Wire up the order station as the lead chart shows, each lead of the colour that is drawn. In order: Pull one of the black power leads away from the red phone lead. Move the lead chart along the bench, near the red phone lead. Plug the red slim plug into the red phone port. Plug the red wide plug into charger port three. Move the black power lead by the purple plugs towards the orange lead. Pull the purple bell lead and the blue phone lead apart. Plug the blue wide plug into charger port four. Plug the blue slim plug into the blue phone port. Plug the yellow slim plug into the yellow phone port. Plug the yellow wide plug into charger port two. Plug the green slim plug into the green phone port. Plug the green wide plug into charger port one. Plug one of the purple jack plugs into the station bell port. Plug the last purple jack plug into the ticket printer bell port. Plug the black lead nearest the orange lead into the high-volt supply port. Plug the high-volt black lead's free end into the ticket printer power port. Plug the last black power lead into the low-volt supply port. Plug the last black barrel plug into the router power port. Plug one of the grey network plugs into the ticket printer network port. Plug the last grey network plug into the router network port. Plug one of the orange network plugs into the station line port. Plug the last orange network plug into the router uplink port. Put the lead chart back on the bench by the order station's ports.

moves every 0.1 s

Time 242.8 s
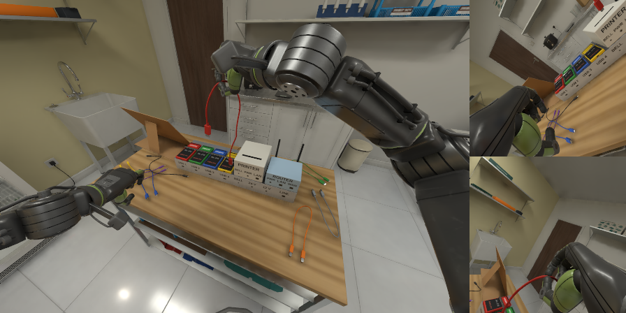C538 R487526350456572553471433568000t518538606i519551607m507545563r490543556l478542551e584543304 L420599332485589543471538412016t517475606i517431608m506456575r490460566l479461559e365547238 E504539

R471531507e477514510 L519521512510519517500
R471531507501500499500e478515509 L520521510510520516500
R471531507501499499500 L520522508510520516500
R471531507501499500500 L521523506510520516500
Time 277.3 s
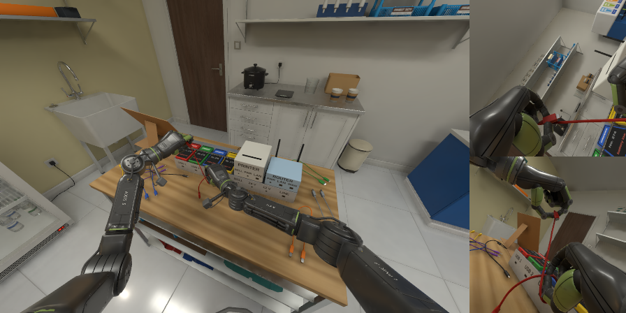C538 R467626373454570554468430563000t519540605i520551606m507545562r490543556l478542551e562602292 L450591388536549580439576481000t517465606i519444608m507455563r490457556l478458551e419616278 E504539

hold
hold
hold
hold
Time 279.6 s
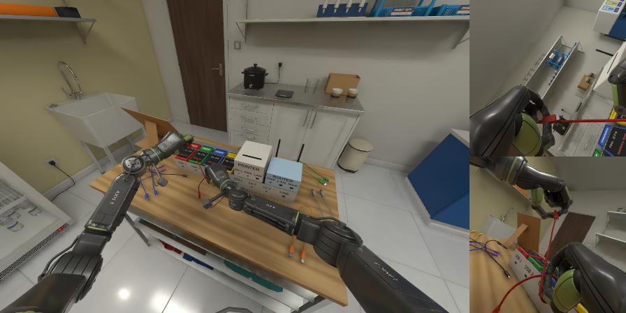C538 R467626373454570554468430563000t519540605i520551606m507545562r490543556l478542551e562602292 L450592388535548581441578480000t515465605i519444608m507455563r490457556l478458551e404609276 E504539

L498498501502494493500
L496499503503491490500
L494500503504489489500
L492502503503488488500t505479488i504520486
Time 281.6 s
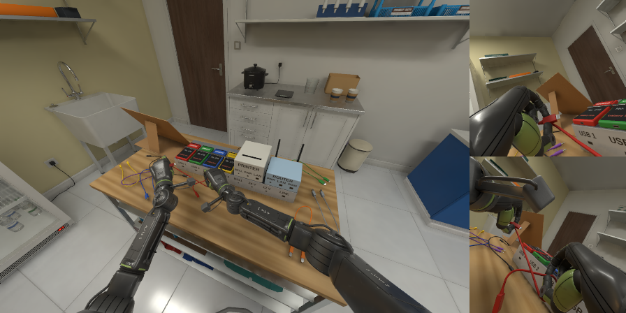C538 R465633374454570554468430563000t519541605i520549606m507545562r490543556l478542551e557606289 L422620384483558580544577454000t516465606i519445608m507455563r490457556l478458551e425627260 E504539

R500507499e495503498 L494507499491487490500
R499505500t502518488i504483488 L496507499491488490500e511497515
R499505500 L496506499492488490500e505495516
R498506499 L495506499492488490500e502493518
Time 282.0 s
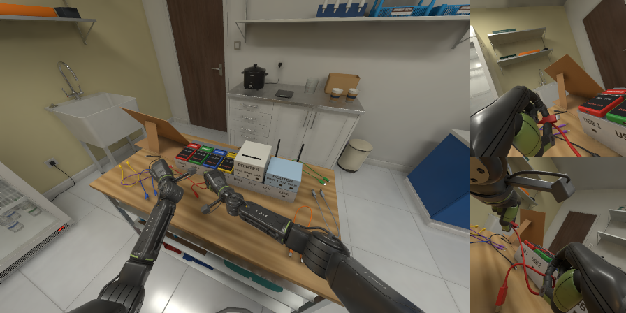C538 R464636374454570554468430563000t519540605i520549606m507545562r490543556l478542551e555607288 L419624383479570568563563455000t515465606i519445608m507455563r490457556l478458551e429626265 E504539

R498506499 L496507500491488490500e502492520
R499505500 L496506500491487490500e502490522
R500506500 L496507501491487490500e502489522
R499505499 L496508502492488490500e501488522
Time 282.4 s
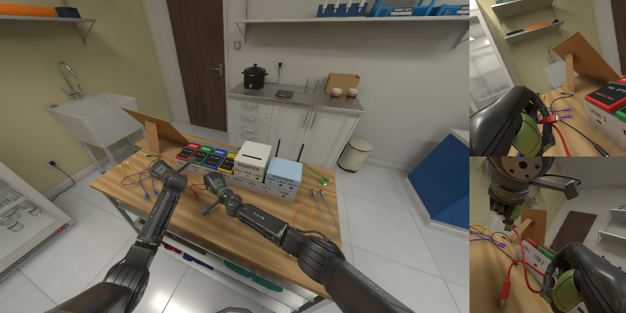C538 R463639375453570554468429563000t519540605i520549606m507545562r490543556l478542551e552609286 L417628384480582554580546461000t515465606i519445608m507455563r490457556l478458551e430622273 E504539

R499505498 L497511504492489490500e501487522
R499504499 L499513507493490492500e505487522
R500502500e497499501 L501513509496494495500e505488518
Re499496504 L504512510498498498500e500489514
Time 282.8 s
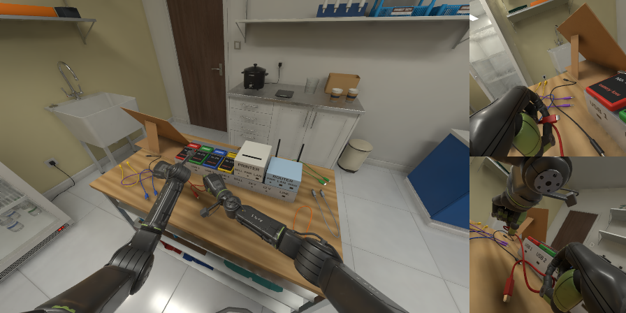C538 R462642375453570554468429563000t519540605i520549606m507545562r490543556l478542551e550610285 L417635387483588545588534468000t515465606i519445608m507455563r490457556l478458551e431617282 E504539

R501498499 L504508507e497492510
L502502503500500500500
hold
hold
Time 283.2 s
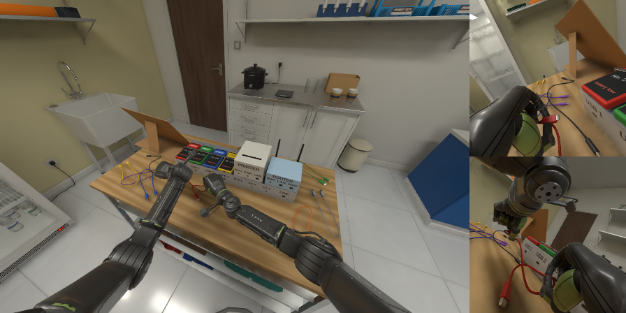C538 R462642374453570554468429563000t519540605i520549606m507545562r490543556l478542551e550610286 L418636389483588545588534468000t515465606i519445608m507455563r490457556l478458551e430615284 E504539

hold
hold
hold
hold
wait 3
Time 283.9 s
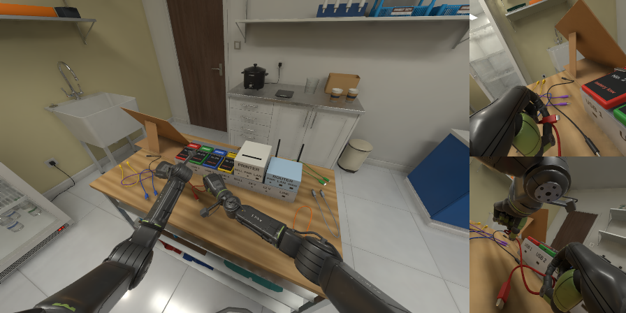C538 R462642375453570554468429563000t519540605i520549606m507545562r490543556l478542551e550610286 L418636389483588545588534468000t515465606i519445608m507455563r490457556l478458551e430615284 E504539

hold
hold
hold
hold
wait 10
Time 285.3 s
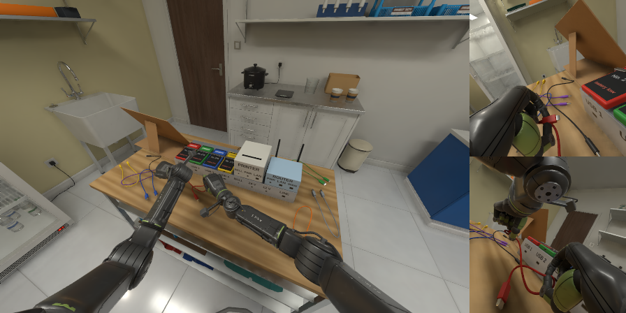C538 R462642375453570554468429563000t519540605i520549606m507545562r490543556l478542551e550610286 L418636389483588545588534468000t515465606i519445608m507455563r490457556l478458551e430615284 E504539

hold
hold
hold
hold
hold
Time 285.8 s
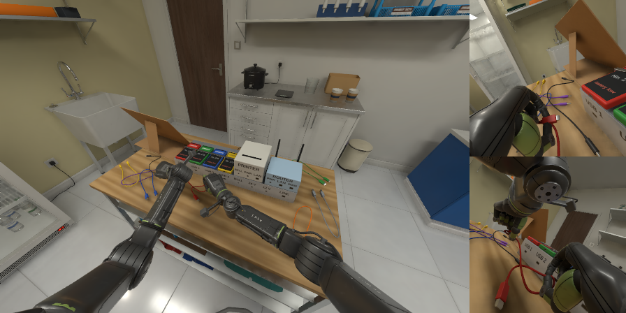C538 R462642375453570554468429563000t519540605i520549606m507545562r490543556l478542551e550610286 L418636389483588545588534468000t515465606i519445608m507455563r490457556l478458551e430615284 E504539

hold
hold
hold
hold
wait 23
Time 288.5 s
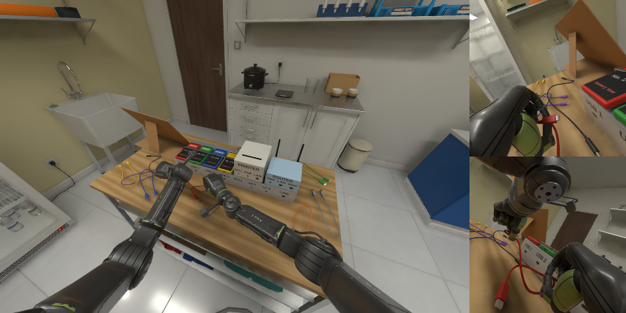C538 R462642375453570554468429563000t519540605i520549606m507545562r490543556l478542551e550610286 L418636389483588545588534468000t515465606i519445608m507455563r490457556l478458551e430615284 E504539

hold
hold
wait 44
L501498502499498498500
L502498505498496495500
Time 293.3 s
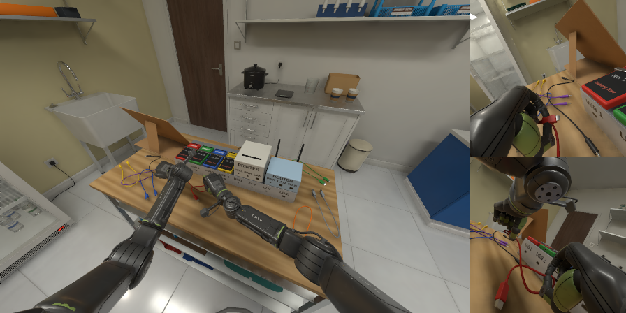C538 R462642375453570554468429563000t519540605i520549606m507545562r490543556l478542551e550610286 L418636389483588544589532468000t515465606i519445608m507455563r490457556l478458551e431615285 E504539

L503497509498494492500e505485519
L503497512497493490500e503480523
L501496514496492489500e506476525
L502497513496492489500
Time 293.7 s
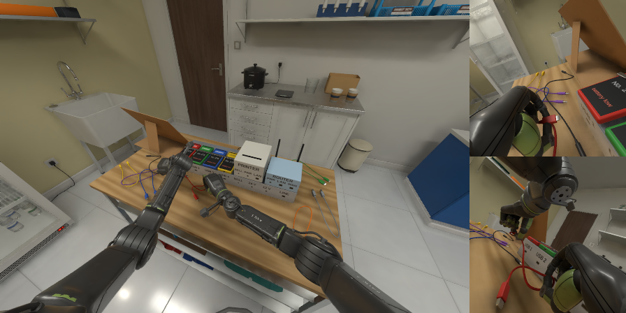C538 R462642374454570554468429563000t519540605i520549606m507545562r490543556l478542551e550610286 L419636394492592538596518476000t515465606i519445608m507455563r490457556l478458551e433607293 E504539

L503497512497493491500
L505497511498495493500
L505497512499497495500
L505497512499498497500
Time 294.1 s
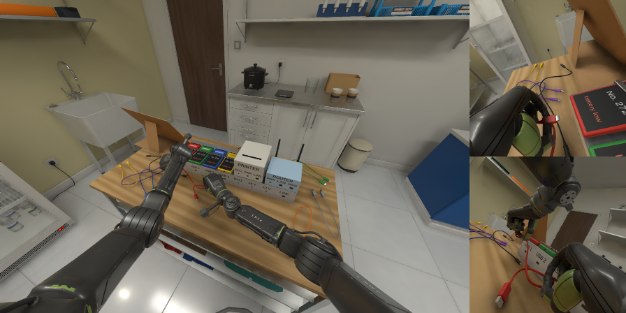C538 R462641374454570554468429563000t519540605i520549606m507545562r490543556l478542551e550610286 L420636400500594535598506484000t515465606i519445608m507455563r490457556l478458551e438598301 E504539

L505498510
L504497508
L503497504
hold
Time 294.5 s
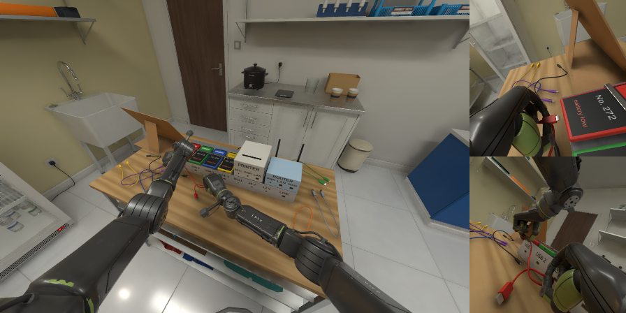C538 R462642374454570554468429563000t519540605i520549606m507545562r490543556l478542551e550610285 L422635404501594534599505485000t515465606i519445608m507455563r490457556l478458551e440591306 E504539

hold
hold
hold
hold
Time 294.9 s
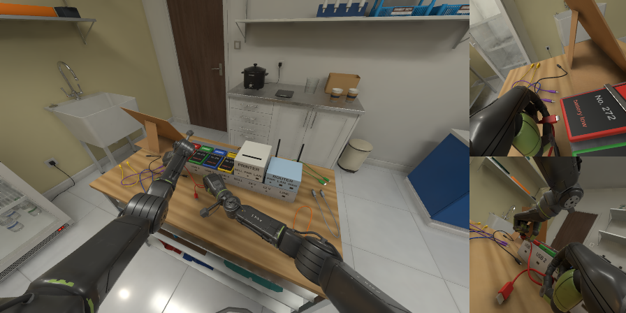C538 R462641374453570554468429563000t519540605i520549606m507545562r490543556l478542551e550610286 L422635404501594534599505485000t515465606i519445608m507455563r490457556l478458551e440591306 E504539

hold
L500498497
hold
hold
hold
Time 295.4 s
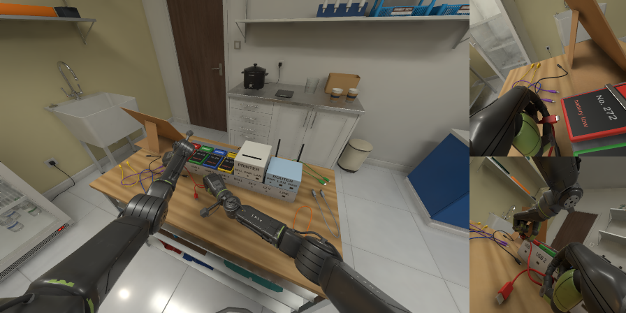C538 R462641374453570554468429563000t519540605i520549606m507545562r490543556l478542551e550610286 L422635404500594534599505485000t515465606i519445608m507455563r490457556l478458551e440592305 E504539

L502498500
L502497502
L502497502
L502498500
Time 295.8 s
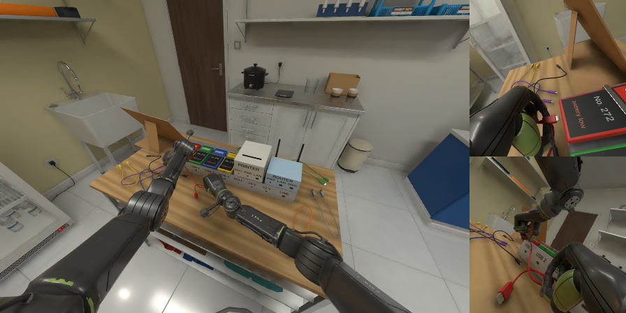C538 R462641374453570554468429563000t519540605i520549606m507545562r490543556l478542551e550610286 L422635405500594534599505485000t515465606i519445608m507455563r490457556l478458551e441589307 E504539

L502498500
L501498500
hold
L501498499
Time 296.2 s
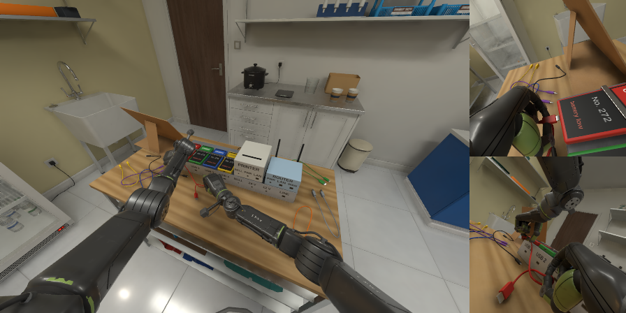C538 R462641374454570554468429563000t519540605i520549606m507545562r490543556l478542551e550610286 L422635406500594534599505484000t515465606i519445608m507455563r490457556l478458551e441588307 E504539

hold
L501497499
L502498499
L503499499
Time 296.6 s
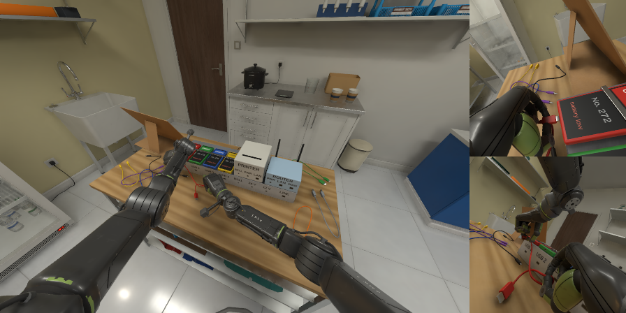C538 R462641374454570554468429563000t519540605i520549606m507545562r490543556l478542551e550610286 L422635406500594534599505485000t514465606i519445608m507455563r490457556l478458551e442587308 E504539

L504498499
L504496499
L503495500
L502496500
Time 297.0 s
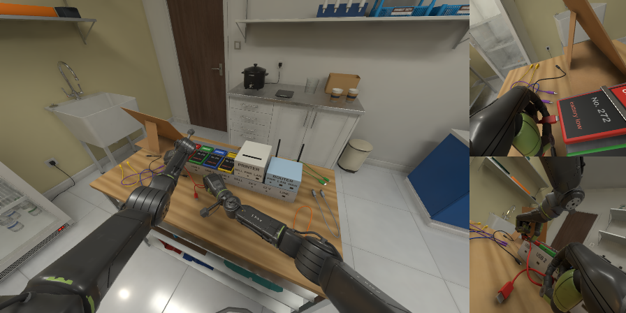C538 R462641375454570554468429563000t519540605i520549606m507545562r490543556l478542551e550610286 L423635406500594534599505485000t514465606i519444608m507455563r490457556l478458551e442586308 E504539

L502497500
L503498501
hold
L504497500
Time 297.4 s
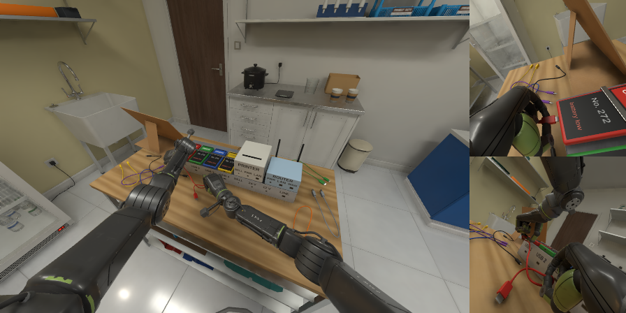C538 R462641375454570554468429563000t519540605i520549606m507545562r490543556l478542551e550610286 L422635407500594534599505485000t513465606i519444608m507455563r490457556l478458551e442585309 E504539

hold
hold
L504497501501499499500
L504497502503498498500
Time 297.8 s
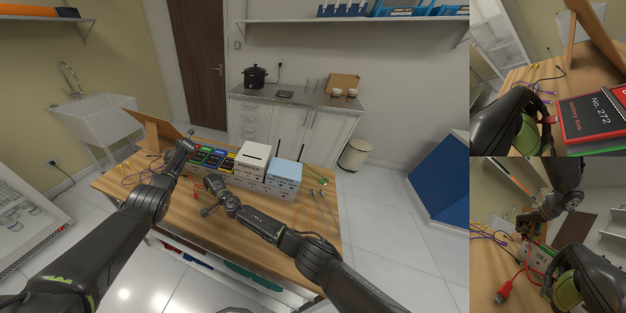C538 R463641375454570554468429563000t519540605i520549606m507545562r490543556l478542551e550610286 L423635407500594534599505486000t513465606i519444608m507455563r490457556l478458551e443585309 E504539

L505496502503497498500
L507497503503497498500
L507497504502498499500
L507497504501499499500
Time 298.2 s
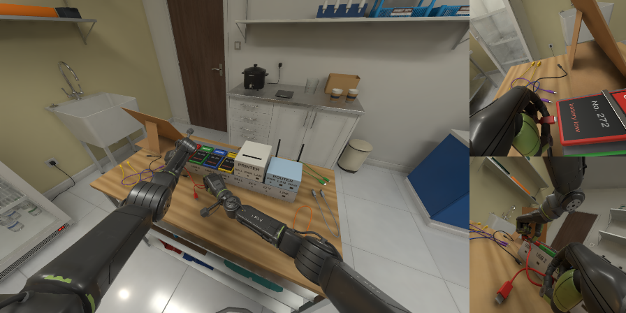C538 R463641375454570554468429563000t519540605i520549606m507545562r490543556l478542551e550610286 L423635408501593537600503491000t512464605i519444608m507455563r490457556l478458551e444583311 E504539

L506497505
L503498501500499500500e512461510
hold
L502494497
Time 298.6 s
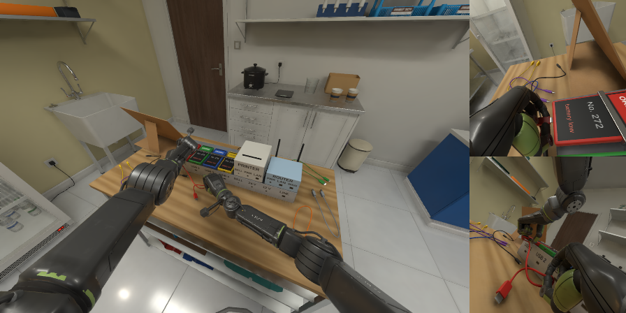C538 R462641375454570554468429563000t519540605i520549606m507545562r490543556l478542551e550610286 L424635409501593538600502492000t512464605i519444608m507455563r490457556l478458551e447571314 E504539

hold
hold
hold
hold
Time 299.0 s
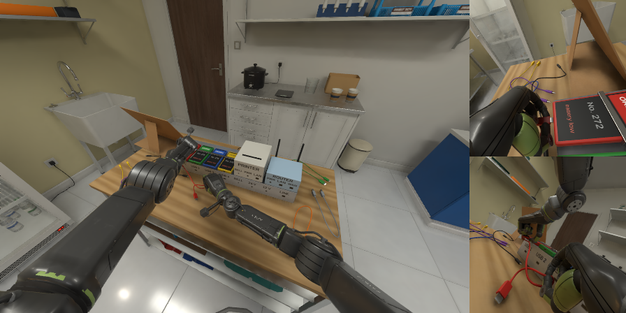C538 R462641375454570554468429563000t519540605i520549606m507545562r490543556l478542551e550610286 L424635409501593538600502492000t513464605i519444608m507455563r490457556l478458551e448570314 E504539

L503498500501503500500e493524495
L503497499501505500500t507481489i504519487e486544489
L502496498501506500500
L503498498500507500500
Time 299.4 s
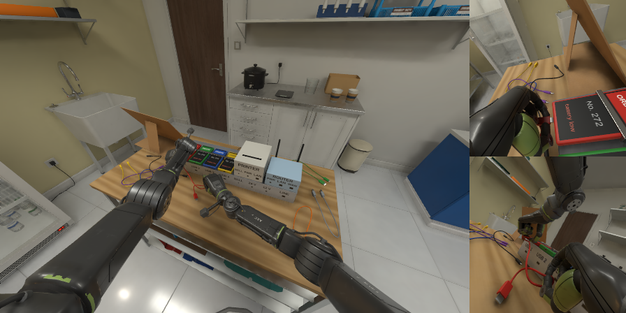C538 R462642375453570554468429563000t519540605i520549606m507545562r490543556l478542551e550610286 L424635409503592538599502487000t513464605i519444608m507455563r490457556l478458551e443583310 E504539

L502497498500508500500t507482490
L503497498500509500500
L503497498500509500500
L502497499500508500500
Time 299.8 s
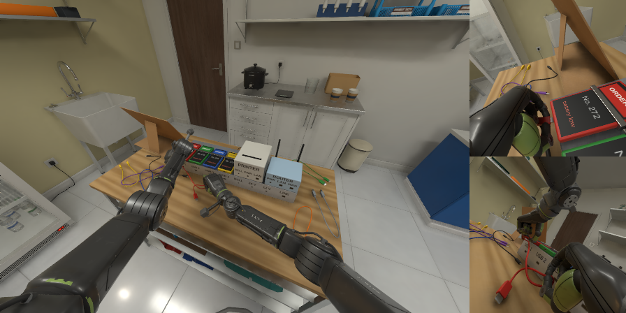C538 R462642374454570554468429563000t519540605i520549606m507545562r490543556l478542551e550610285 L424635408508593537597502475000t513464605i519444608m507455563r490457556l478458551e440590306 E504539

L502497499500508500500
L502498499501508500500
L502498499501507500500i504518488
L502498499500505500500
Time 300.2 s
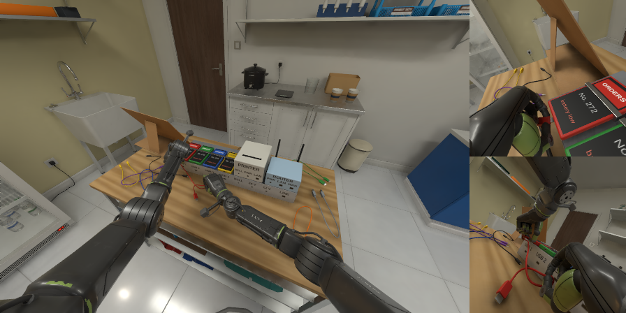C538 R463642374454570554468429563000t519540605i520549606m507545562r490543556l478542551e550610285 L424635409512592537594502465000t513464605i519444608m507455563r490457556l478458551e437594304 E504539

L502498499500503500500
hold
hold
L499498491t507480489i505520486
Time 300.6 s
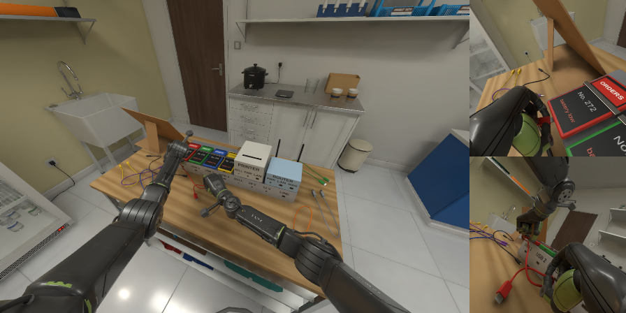C538 R463642374453570554468429563000t519540605i520549606m507545562r490543556l478542551e550610285 L424635409513592536593502462000t513464605i519444608m507455563r490457556l478458551e437594304 E504539

L496498483t507480488
L495501477i505521485e487521484
L497503474
L501508468
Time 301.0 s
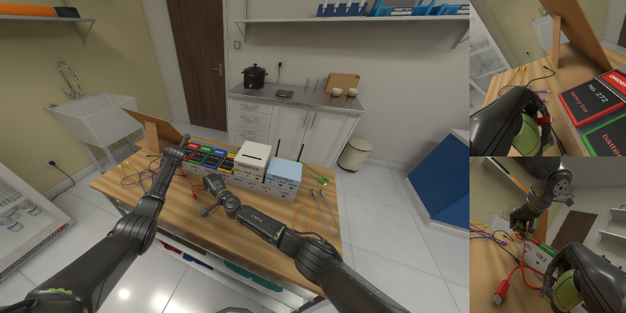C538 R462642374453570554468429563000t519540605i520549606m507545562r490543556l478542551e550610285 L423636400512592536593502462000t513464605i519444608m507455563r490457556l478458551e432604296 E504539

L505512464
L507515463
L507515465
L505515472
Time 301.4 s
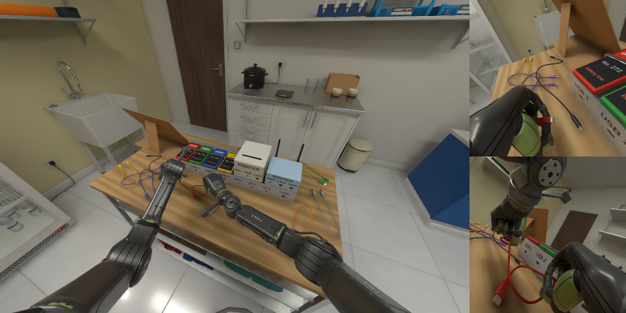C538 R462641374453570554468429563000t519540605i520549606m507545562r490543556l478542551e550610286 L425642385512592536593502462000t513464605i519444608m507455563r490457556l478458551e430616283 E504539

L504515481
L502515490
L502515495
L501514498
